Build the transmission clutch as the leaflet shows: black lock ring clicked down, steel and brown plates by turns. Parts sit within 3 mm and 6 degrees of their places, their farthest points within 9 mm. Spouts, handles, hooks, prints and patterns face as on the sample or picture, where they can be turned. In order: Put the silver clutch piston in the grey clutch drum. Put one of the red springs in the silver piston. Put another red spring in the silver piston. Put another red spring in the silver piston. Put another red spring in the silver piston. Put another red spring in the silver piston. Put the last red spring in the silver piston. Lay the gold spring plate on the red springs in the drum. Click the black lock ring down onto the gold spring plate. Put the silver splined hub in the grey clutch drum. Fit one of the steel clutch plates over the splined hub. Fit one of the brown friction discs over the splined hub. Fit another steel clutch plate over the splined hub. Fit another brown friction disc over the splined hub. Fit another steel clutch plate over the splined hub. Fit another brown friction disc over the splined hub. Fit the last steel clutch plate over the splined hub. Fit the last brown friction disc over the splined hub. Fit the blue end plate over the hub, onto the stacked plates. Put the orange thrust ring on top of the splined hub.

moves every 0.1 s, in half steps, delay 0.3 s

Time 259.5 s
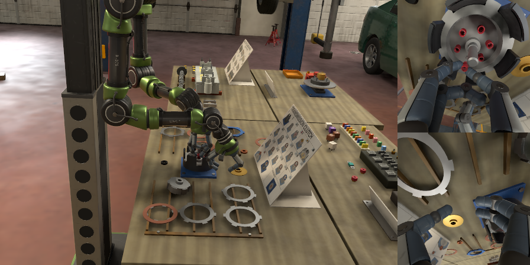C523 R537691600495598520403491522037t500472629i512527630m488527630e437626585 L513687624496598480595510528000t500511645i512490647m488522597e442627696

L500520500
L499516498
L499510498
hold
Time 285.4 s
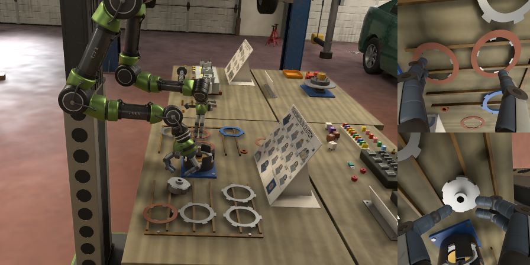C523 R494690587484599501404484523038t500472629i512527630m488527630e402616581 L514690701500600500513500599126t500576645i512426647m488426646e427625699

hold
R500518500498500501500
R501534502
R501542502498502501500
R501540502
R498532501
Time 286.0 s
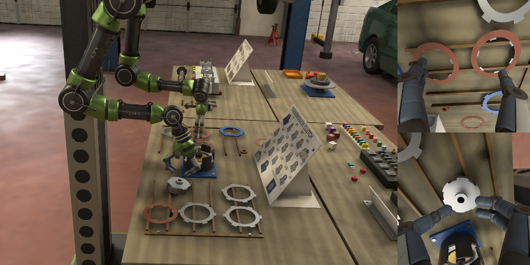C523 R494692587484599500404484524038t500472629i512527630m488527630e403617581 L514690701500600500513500599126t500576645i512426647m488426646e427625699

R498526501
hold
hold
R500502500
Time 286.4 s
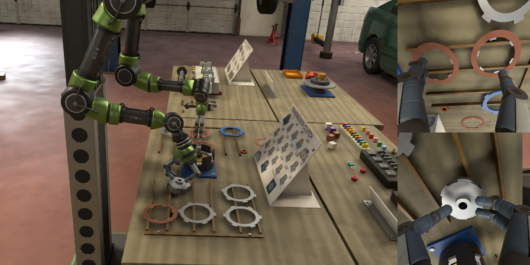C523 R494698587484599500404484524038t500472629i512527630m488527630e404617581 L514690701500600500513500599126t500576645i512426647m488426646e427625699

hold
hold
hold
Rt500505500i500495500m500495500
hold
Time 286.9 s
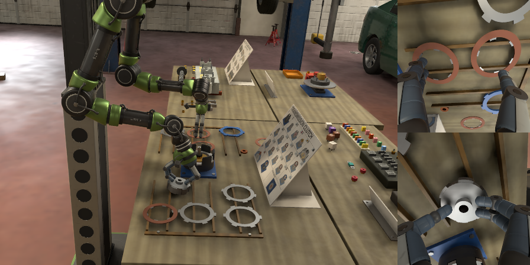C523 R494700587484599500404484525038t500472629i512527630m488527630e405617581 L514690701500600500513500599126t500576645i512426647m488426646e427625699

R498498499t500505500i500495500m500495500
Rt500505500i500495500m500495500
Rt500505500i500495500m500495500
Rt500502500i500495500m500495500
Rt500499500i500495500m500495500
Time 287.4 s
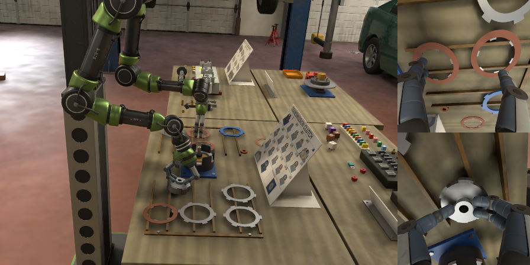C523 R494700587484599500404484525027t500477629i512521630m488521630e404617581 L514690701500600500513500599126t500576645i512426647m488426646e427625699

R498500501i500495500m500501500
Ri500495500
Rt500502499i500501500m500499499
Rt500508496i500497498m500494498
Rt500512493i500494496m500490496
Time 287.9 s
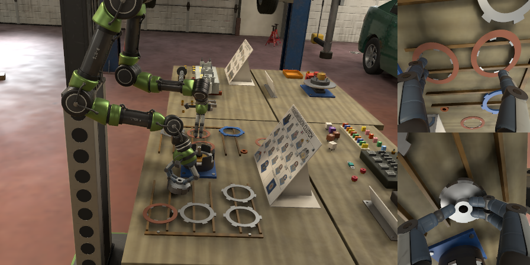C523 R494700587484599500404484525023t500477630i512516631m488519631e404617581 L514690701500600500513500599126t500576645i512426647m488426646e427625699

Rt500509495i500495497m500493497
Rt500510495i500493497m500492497
Rt500511494i500492496m500491496
Rt500512494i500491496m500490496
Ri500491495
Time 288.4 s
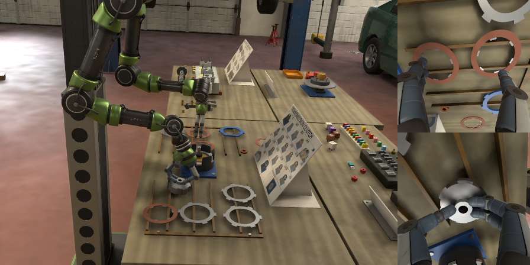C523 R494700587484599500404484524021t500479629i512515630m488518630e405617581 L514690701500600500513500599126t500576645i512426647m488426646e427625699

Rt500513493m500490495
R498496501i500491495m500489495
R498482501t500514493i500490495
R498464501
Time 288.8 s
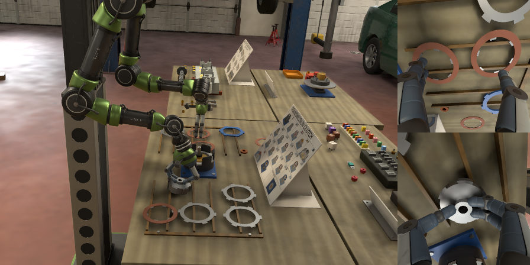C523 R494700587483599500404484525020t500479629i512515630m488517630e405618581 L514690701500600500513500599126t500576645i512426647m488426646e427625699

R500444500t500514492i500488493m500487493
R501430504499500498500t500515492i500487492m500485492
R507412519
R513406538501502496500t500514492m500485491
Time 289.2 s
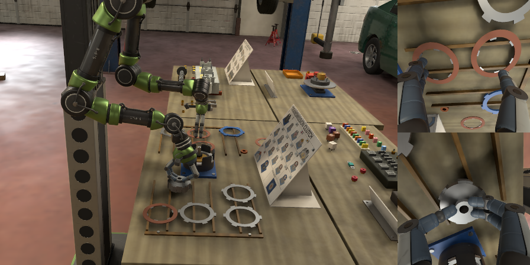C523 R494695587484599500404484524019t500481628i512515631m488518631e403617580 L514690701500600500513500599126t500576645i512426647m488426646e427626699

R526412568501504496500
R535426592503504495500
R542444611503504495500
R545458620503504495500
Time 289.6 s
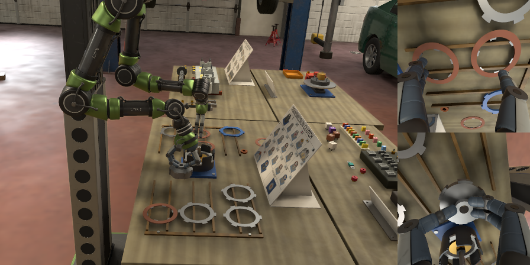C523 R496683591485599500404486525019t500481628i512515631m488518631e403616578 L514690701500600500513500599126t500576645i512426647m488426646e427625699

R547468626503506495500
R545474627503506495500
R542480617503504495500
R536488602503504495500t500513493i500486491
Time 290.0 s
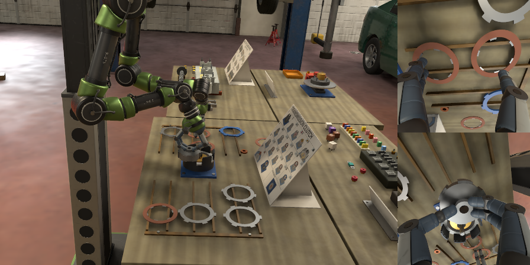C523 R503674609488599501404488527019t500481628i512515631m488518631e416621570 L514690701500600500513500599126t500576645i512426647m488426646e427625699

R525498574
R516506547501502498500
R507506523
R503502510
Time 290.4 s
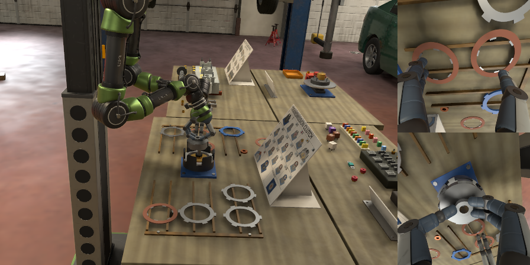C523 R510672629491600502405491530019t500481628i512515631m488518631e433625575 L514690701500600500513500599126t500576645i512426647m488426646e427625699

hold
hold
Rt500513494m500484490
hold
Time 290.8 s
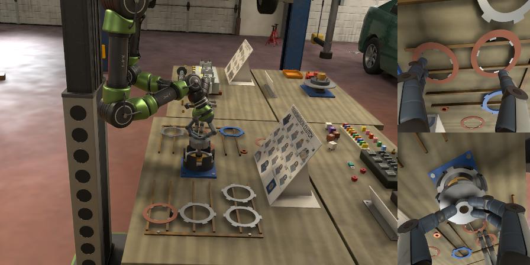C523 R512673633492600503405491530019t500481628i512515631m488518631e437626579 L514690701500600500513500599126t500576645i512426647m488426646e427625699

hold
R498504501499500504500
R498514499496500507500
R499524498496500507500
R499530498
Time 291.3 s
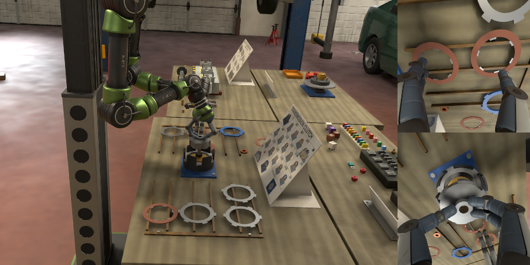C523 R512673633492600503405491530019t500481628i512515631m488518631e437626579 L514690701500600500513500599126t500576645i512426647m488426646e427625699

R498540501
R498548501
R498548499
R498540501
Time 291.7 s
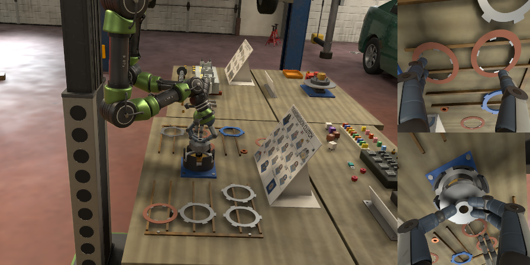C523 R512677633488599501406488531019t500480628i512515631m488518631e439626580 L514690701500600500513500599126t500576645i512426647m488426646e427625699

R500522500
hold
hold
R498496501
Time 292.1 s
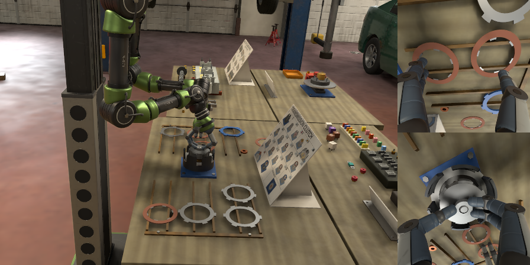C523 R512687633488599501406488531019t500480628i512515631m488518631e439626580 L514690701500600500513500599126t500576645i512426647m488426646e427625699

Rt500513494i500486490m500484489
hold
R500498500t500507497i500493495m500491495
Rt500501500i500500501m500499500
Rt500498500i500501500m500501500
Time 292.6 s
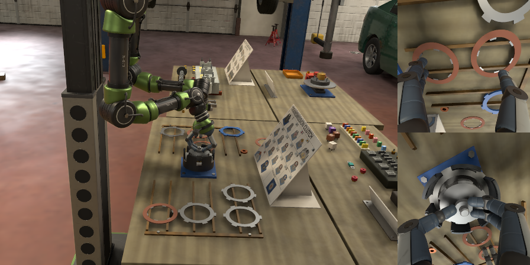C523 R512687633488599501406488531019t500480628i512515631m488518631e438626580 L514690701500600500513500599126t500576645i512426647m488426646e427625699

Rt500497500i500503500m500503500
R498500499t500496500i500504499m500503499
Rt500492500i500511499m500508499
Rt500491501i500511499
Rt500491501i500507500m500505500
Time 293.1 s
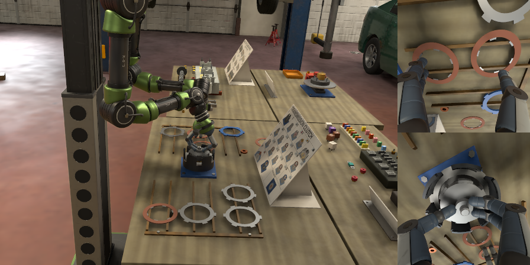C523 R512687633488599501405488531023t500479629i512517631m488520632e439626580 L514690701500600500513500599126t500576645i512426647m488426646e427625699

Rt500492501
hold
Rt500495502
hold
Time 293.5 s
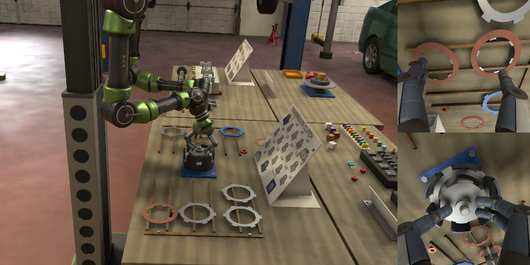C523 R512687633488599501405488531038t500472628i512527630m488527631e438626580 L514690701500600500513500599126t500576645i512426647m488426646e427625699

hold
R498470499t500485512i500511507m500511507
R503442495t500476517i500514514m500514514
R523428471499500498500t500473514i500521513m500521513
R545438441499500496500t500479506i500526509m500526509
